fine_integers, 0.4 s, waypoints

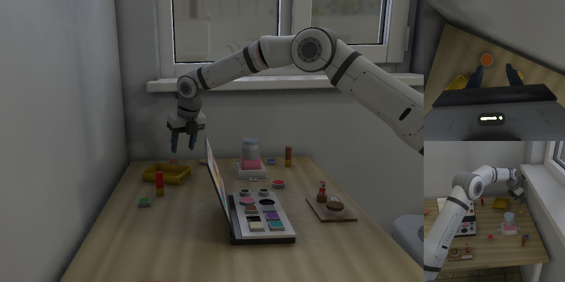R 714 -396 63, 21 -30 -93, -81 -58 0, 52. Base. Camera 507 719 377, 10 -96 -25, -100 -9 -2
71423,-39565,6339,26000,-13350,5002,5173,0,0,0

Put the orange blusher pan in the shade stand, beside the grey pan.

75017,-40677,4183,25811,-13265,5454,5173,52,0,-5
